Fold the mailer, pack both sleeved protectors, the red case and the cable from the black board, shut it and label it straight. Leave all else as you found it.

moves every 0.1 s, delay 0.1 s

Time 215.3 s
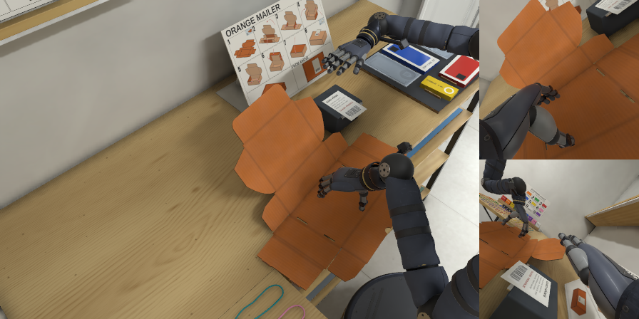C549 R577713514461580455448440440030t556604575i527644597m504653602r482645597l461621588e668677509 L569734422504600496579495439086t515503624i521403625m504401625r488403622l472403606e599709333

B499500500
B490500500
B475500499
B462500495
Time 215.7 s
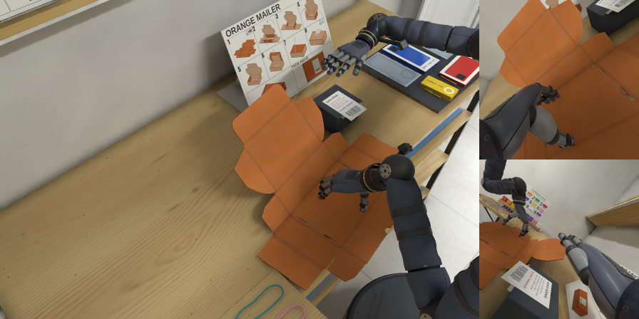C549 R577714513462580454448440439030t556604575i527644597m504653602r482645597l461621588e669677508 L570735420504600495580494440085t515503624i521403625m504403625r488403622l472403606e600709332

B458501492
B464501493
R499501501500501500500 B478501495
hold
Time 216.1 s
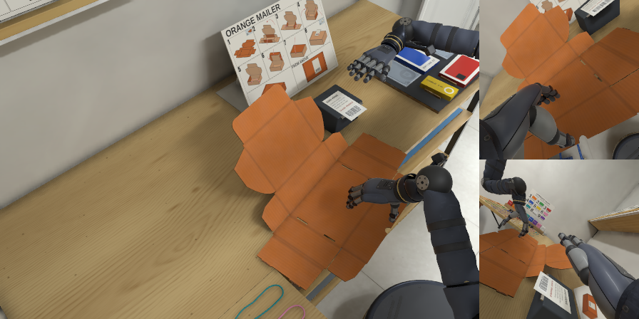C549 R595712505460580455448440439030t556604575i527644597m504653602r482645597l461621588e684677501 L587733413503600496579495439085t515503624i521403625m504403625r488403622l472403606e615709325

hold
hold
hold
hold
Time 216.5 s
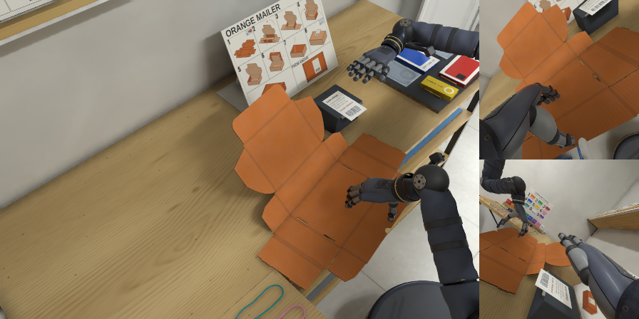C549 R594714506460580455447440440030t556604575i527644597m504653602r482645597l461621588e687677500 L586734414504600495579494439085t515503624i521403625m504403625r488403622l472403606e616709325

hold
hold
hold
L500500500
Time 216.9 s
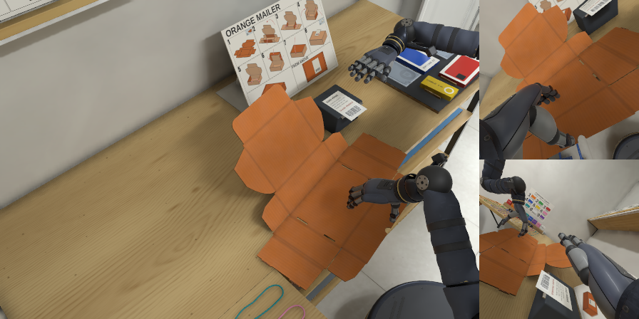C549 R594713506460580455447440440030t556604575i527644597m504653602r482645597l461621588e687677500 L586734414504600496579495439085t515503624i521403625m504403625r488403622l472403606e617709324

hold
Rt503498501i499498502 B500500500
Rt518481511i498490510m500494506r501498503
Rt521453530i496478520m500481516r502490510l501500501
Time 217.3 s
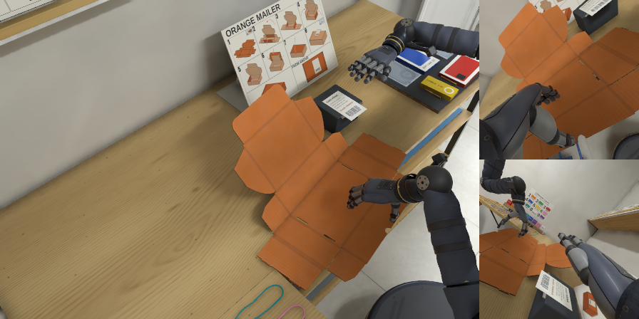C549 R595713506460580455447440440030t558603575i527642598m504653602r482645597l461621588e686677500 L587734413503600496579495439085t515503624i521403625m504403625r488403622l472403606e617709324

Rt500425543i495468523m500464521r503481516l505493507
Rt457410539i496477515m500467514r504476517l508490510
Rt445428522i498484508m500474508r503474514l509488510
Rt459460504i499493503m500487502r502481509
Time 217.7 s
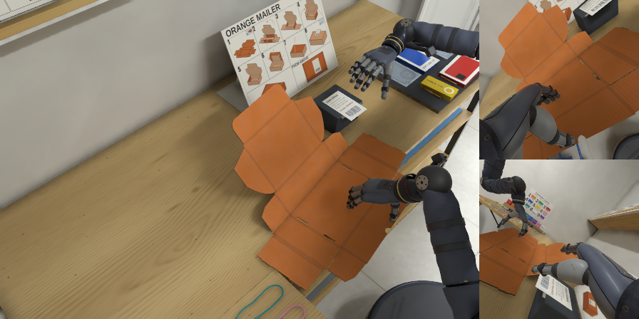C549 R594713506460580455447440440082t550516624i521612622m504616623r486622615l467613596e686677500 L586734413504600496579495439085t515503624i521403625m504403625r488403622l472403606e617709324

Rt481482497r501489504l503496503
Rt491493498i500498501l501497502
Rt493501500i500498501m500498500r500498500l501497503
R495502486503501497500t495507501i500490501m500494500r500495500l501494504 L501499497503501503500t500508499i500492499m500491500r500491500l500494497
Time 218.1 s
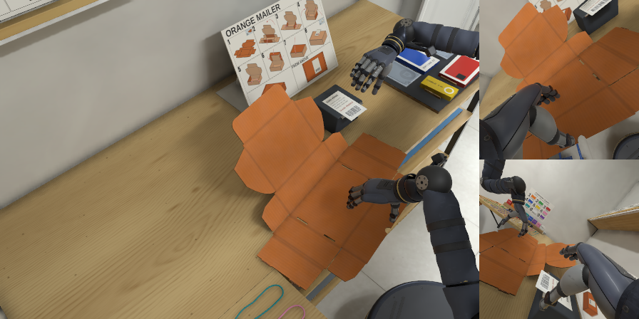C549 R594713506460580455447440440096t518489623i521606624m504606625r487607622l471606601e686677500 L586734413504600496579495439085t515503624i521403625m504403625r488403622l472403606e617709324

R488505465507502493500i500495501r500495500 L502496492508502508500t500509499i500491499l500493496
R484506450509503491500i500494500m500494500r500495500l501496502 L504495488511503512500m500492500r500492500
R483505446510504490500m500495500r500495500l501496502 L505494487512503512500
R482506446510504490500r500495500e499496503 L504495488513503512500
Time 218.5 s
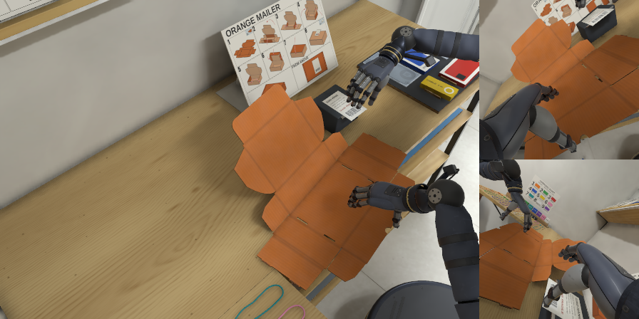C549 R589716490468588465439453436088t515496624i521598625m504600625r487601621l472600605e690677500 L587732411490599508576512437096t515512623i521394624m504394625r488394622l472398604e619708315

R482507448509504491500t500498500i500499500m500499500l500498501 L504495489512503512500
R482507449509504490500t500505501i500495501m500497501 L504496489512503512500
R482507448510503490500t500499499i500500501m500499500 L504495489512503512500
R481506447510503491500t500505501i500497501m500497501 L503496488512503512500
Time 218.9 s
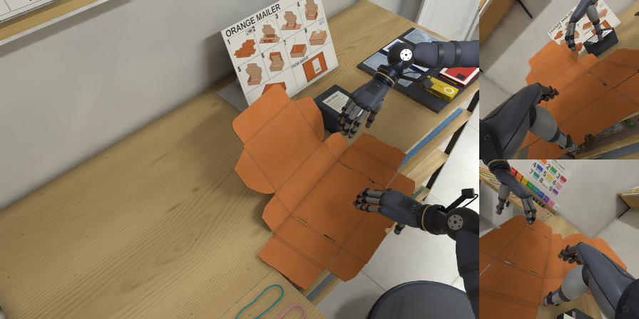C549 R582720468481596480430473434082t515498625i521594626m504596625r487597621l472598606e686677501 L588730406473593526569537438096t515512623i521394624m504394625r488393622l473398604e625704300

R481507447510504491500t500513501i500493500m500496500 L503497488512503512500e519488474
R483513452509504491500t500501500i500501500m500499500 L503498489512503512500e522488478
R485522458508503492500t500507500i500499500m500499500 L503498490513502513500e527489483
R490534471505502494500t500491498i500506499m500504500 L503501490512502513500e524491487
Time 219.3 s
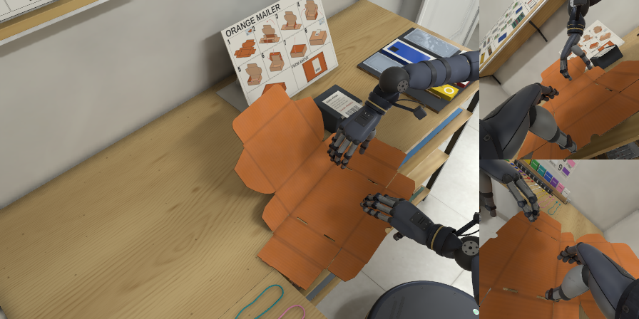C549 R575725447494600495424492435074t515504626i521593626m504593625r487597621l472598606e671681496 L589727402459580544557560444096t515512623i521394624m504394625r488393622l473398604e634699288

R496544488m500503500 L504505489511503512500e508492488
R500541498501500500500 L503515492509503510500e490495492
R501527501 L501529496508502507500
R500516501 L495537501505501504500
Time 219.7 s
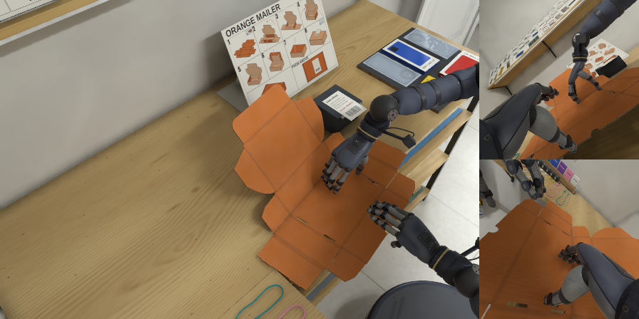C549 R574741441498600499423498436084t515498624i521596625m504596625r487597621l472598606e665687488 L590732399449565556544576452096t515512623i521394624m504394625r488393622l473398604e638695283

R500513500 L488538508502501502500
R500510500 L487528511
Rt500503501 L493513506
L498503502
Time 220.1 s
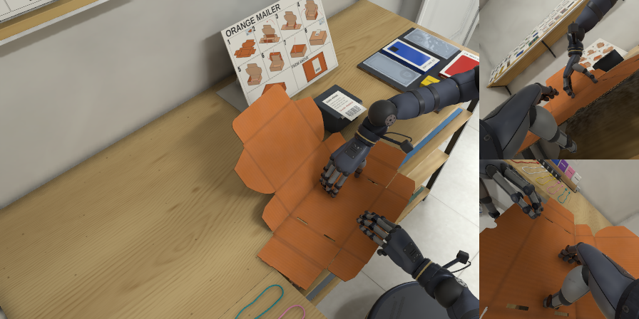C549 R573744441498600499423498436087t515494624i521596625m504596625r487597621l472598606e665688487 L586745401447561559541579454096t515512623i521394624m504394625r488393622l473398604e630700290

Rt500505501
hold
Rt501506501 L494499504
Rm499501501 L486497511
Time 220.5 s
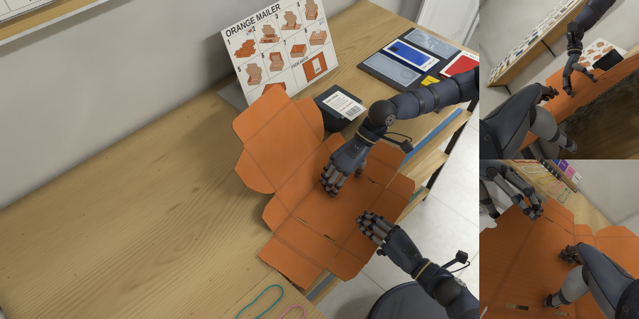C549 R573744441498600499423498436087t515494624i521596625m504596625r487597621l472598606e664688487 L586745401448562559541579454096t515512623i521394624m504394625r488393622l473398604e629700290

Rt501507501 L486490512
L493480506499500499500
Rt501508501 L498472502499500499500
L497470502499500498500e516498495
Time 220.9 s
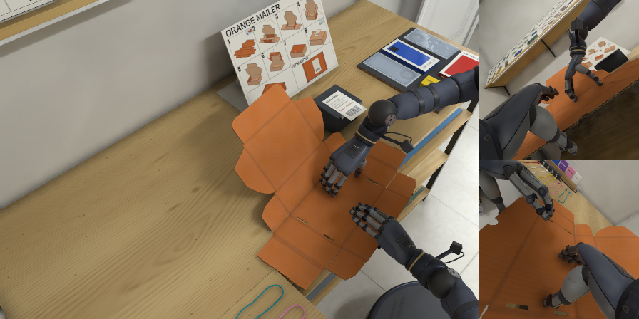C549 R573744441498600499423498436087t515495624i521596625m504597625r487597621l472598606e665688487 L582739404448562558541578453096t515514622i521394624m504394625r488393622l473398604e629700292

Rt500508501 L493471506498500498500e518501500
L489472510498499498500t500495502e515504506
Rm501499500 L485475513498499498500t501492503
Rm502499500 L482479516498500498500t501490504
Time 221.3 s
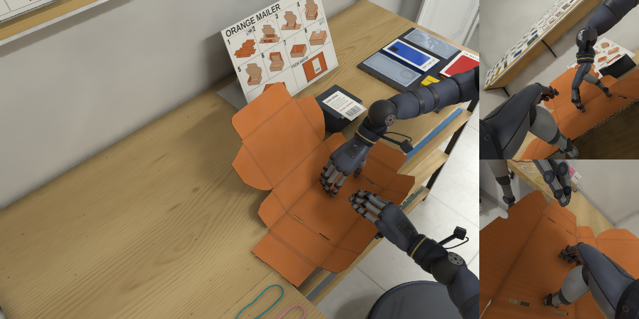C549 R573744441498600500423498436085t515497624i521596625m503598626r487597621l472598606e664688487 L579728407450566556544575451096t514519620i521394624m504394625r488393622l473398604e635701291

Rt500506501m502498500 L479484519497500498500t502488504
L477490521497500498500t502488504
L475498521497500497500t502489503
L475504521497500497500t502490503e464502517
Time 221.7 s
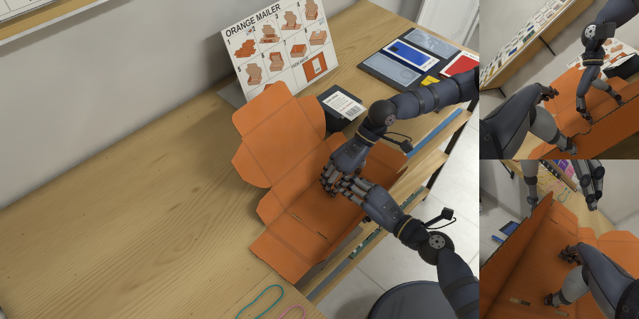C549 R573744441498600500423498436084t514497624i521596625m504597625r487597621l472598606e664688487 L571722414452569553546572448096t514515622i521394624m504394625r488393622l473398604e628703297

Rt502506502m501499500 L477510521495500495500t503490503
Rt503506502 L478515520491500492500
L482515515491500493500
Rt505506501 L490510507t502496501
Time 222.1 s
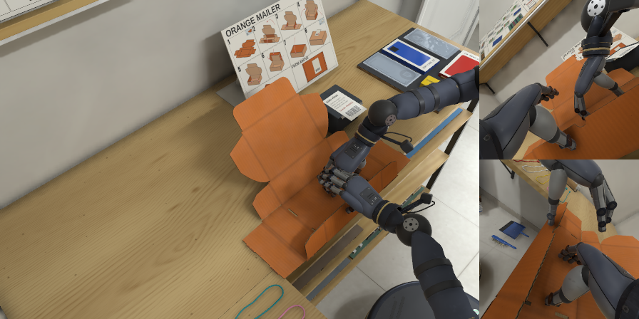C549 R573744441498600500423499436084t512498625i521596625m505596625r487597621l472598606e664688487 L562726421459578546552562441096t516508624i521394624m504394625r488393622l472398604e611703304

Rt505506501 L502501498502500502500t501498501
L513491488509500507500t500499500
Rt505506501m499500501 L522489481510500509500t500501500
L528493477507500507500e549501478
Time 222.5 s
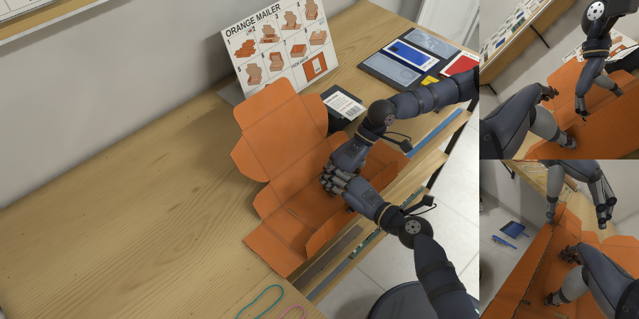C549 R573744441498600500423499436084t513497625i521596625m505596625r487597621l472598606e664688487 L565724418455574551549568445096t516508624i521394624m504394625r488393622l472398603e614703303

L530499473505499504500t500501499e548495475
Rt506506500 L532504468504499502500
Rm499500500 L524505462502501501500t499503499
Rm498500500 L508501458499503500500t499503499
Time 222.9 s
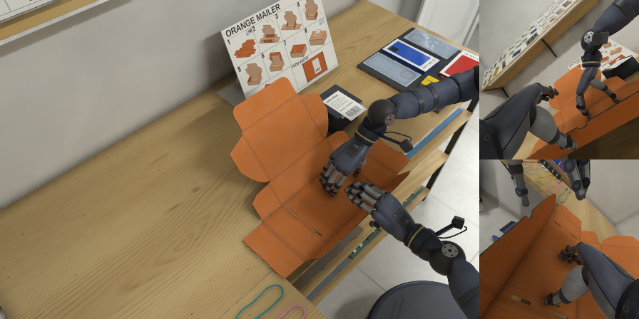C549 R573744441498600500424498435084t514497624i521596625m505596625r487597621l472598606e664688487 L579723406451567556545574450096t516509623i521394624m504394625r488393622l472398603e635701293

Rt506505501 L490497456498505499500
Rt507505501 L478494457497507498500t500501500e475465458
L473493460496508497500e471463463
L472493462496507497500e471462468
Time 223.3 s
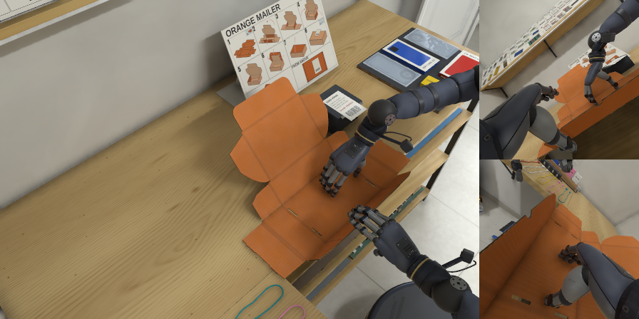C549 R573744441498600500424498435084t514497624i521596625m504596625r487597621l472598606e664688487 L574721387457570557541572444096t515512623i521394624m504394625r488393622l472398603e634688275

Rt507506502 L477494468497506498500e466460473
L487497483e475473484
Rt508505502m499500501 L495499496
hold
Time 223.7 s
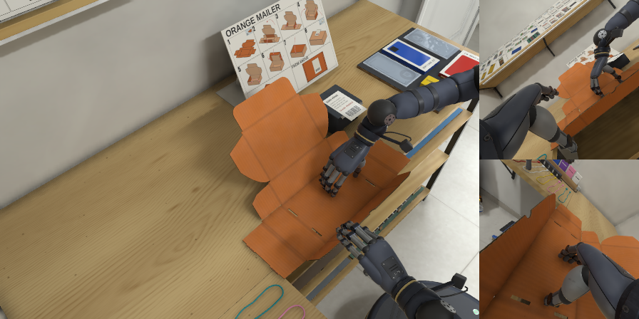C549 R573744441498600500424498435084t514497624i521596625m504595625r487597621l472598606e664688487 L567718376463573558539569438096t515512623i521394624m504394625r488393622l472398603e622673264

Rt508506501
Rm500501500 L499501500500500499500
Rt504502501i500499501 Lt500499500i500503501m500502500r500502500l500502501
Rt502506501i500496501m500498500 L493503503497501499500t500496501i500509501m500506500r500505500l500505503e495502503
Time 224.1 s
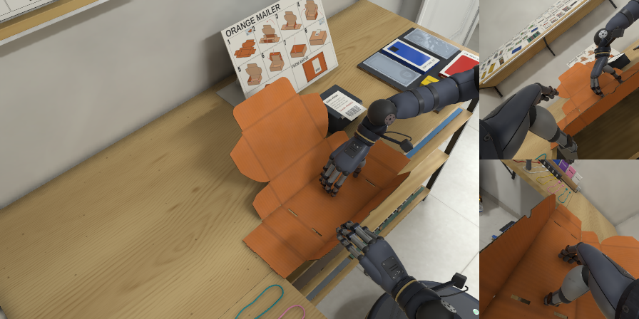C549 R573744441498600500424498435084t514498625i521596625m504596626r487597621l472598606e664688487 L567718376463573558539568439096t515512623i521395624m504394625r488393622l472398603e622673264

Rt501510501i500494501m500497500 L487504509494502498500e480501505
Rt501514501i500493500 L483505512492503497500t500492501m500506500r500504500e460491506
Rt502515501m501496500 L481507511491504497500t500496501m500501500r500506500e450482506
Rt502512501i500498500m501498500 L476511511492505497500t500488502i500505501m500503501r500505500
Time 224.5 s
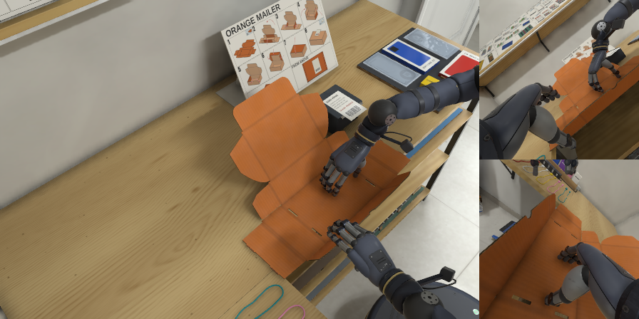C549 R573744441498600500423499436079t513499625i521591626m504594625r487597621l472598606e664688487 L562720379467579552539561431088t516505624i521404625m504401625r488399622l472403606e612672265

Rt502509501i500501500 L472517514494505497500t499499500i500501500m500501500
Rt502506501i500502500m500501500 L478515515500505499500t500490501i500505501m500504500
Rt502504501i500503500 L488512512506504502500t500484501i500508501m500506500
Rt502503500i500504499m500502500 L495513505509502503500t500503499i500497500m500501500
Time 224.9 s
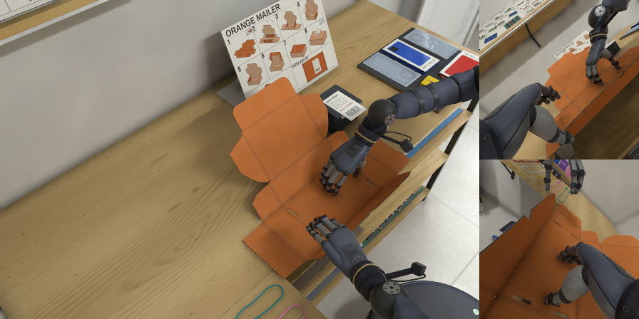C549 R573744441498600500423498436079t513498625i521590626m504594625r487597621l472598606e664688487 L553726385473582551534558426077t515497626i521408626m504403625r488403622l472403606e599672272

Rt502502500i500504499 L494512502509500502500
L487505509507500501500
Ri500502500 L482495519504500501500i500498499
Rt502501500 L482488525
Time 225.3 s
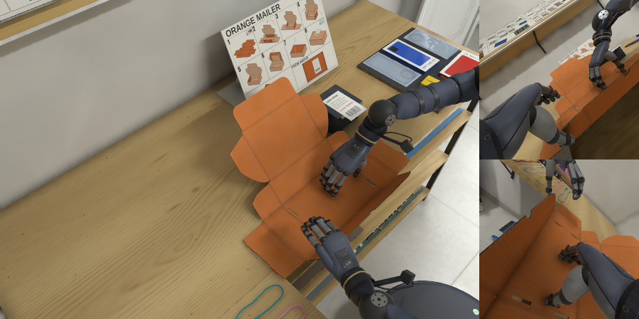C549 R573744441498600500423498436082t513497624i521594625m504594625r487597621l472598606e664688487 L549729388471574561532567433083t515502625i521404626m504404625r488403622l472403606e617692281

Rm500502500 L487486528498500499500
L495486531
Rt502502501 L503489531498500499500
L511493530497499499500t501497500
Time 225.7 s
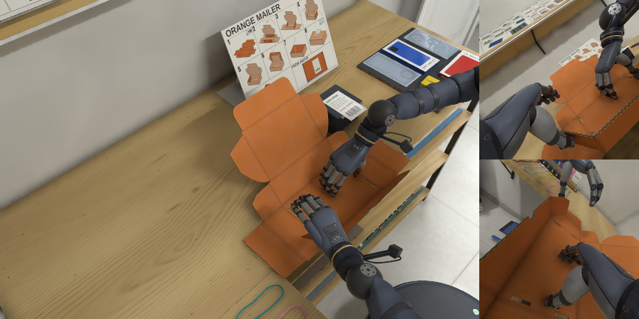C549 R573744441498600500423498436083t513496624i521596625m504594625r487597621l472598606e664688487 L545723400472575560532566432086t514505624i521404625m504404625r488403622l472403606e599686284

L517497527496498498500t502497501
L523503523495497497500t502497501
L528507518495496497500t502497501
L530512510495495497500
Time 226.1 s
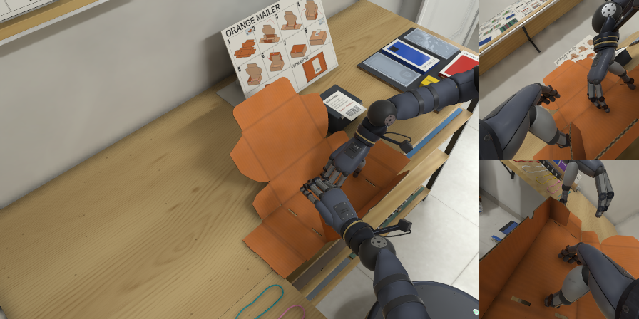C549 R573744441498600500423498436084t513496624i521596625m504595625r487597621l472598606e664688487 L553723411472579554537561430084t514503624i521404625m504404625r488403622l472403606e583677290

L526513503495496498500
L515508500
L504503500t502501500
hold
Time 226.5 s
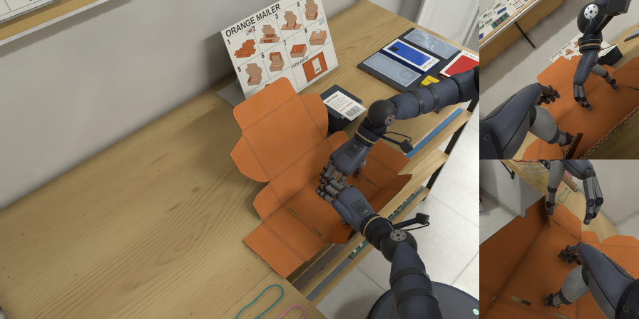C549 R573744441498600500423499436084t513497624i521596625m504595625r487597621l472598606e664688487 L562727412471583549541556428082t515500625i521404625m504404625r488403622l472403606e583680293

L499501501
Lt501502499
hold
L500502500t500502499
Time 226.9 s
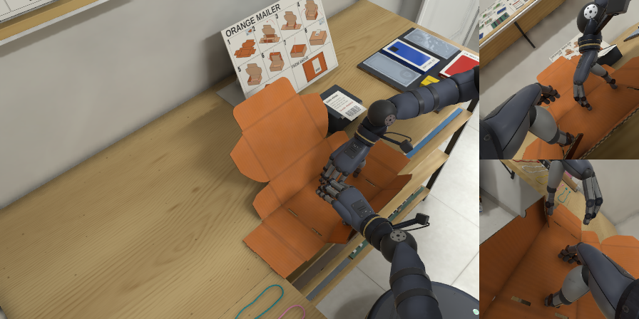C549 R573744441498600500423499436084t513497624i521596625m504595625r487597621l472598606e664688487 L562727412472583549541556428083t516501625i521404625m504404625r488403622l472403606e583680293

L502504498t500502500
L502504498t500502500
Lt500502500
L486493497502502501500t500502500
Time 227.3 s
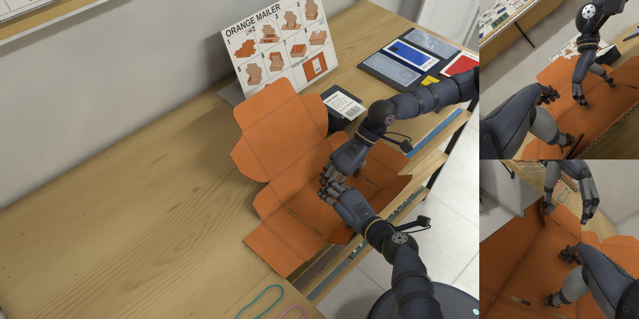C549 R573744441498600500423499436084t513497624i521596625m504595625r487597621l472598606e664688487 L563728411472583549541556428084t516502624i521404625m504404625r488403622l472403606e584680293

L468482493506505502500
L460481483507506503500t499502500
L464488471506505503500t499500500e520497475
L471494471502503501500t499499500e511492480
